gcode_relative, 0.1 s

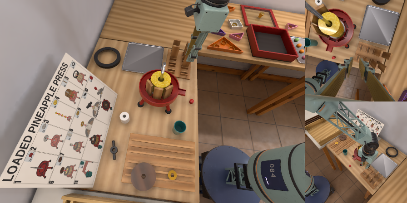R 590 -451 178, 0 2 -100, 12 -99 -2, 28. Base. Camera 746 74 680, -2 -45 -89, -99 -12 8

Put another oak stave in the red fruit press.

G91 G1 X-3.6 Y-15.6 Z-4.7 A0.1 B0.1 C-2.4 S27.9
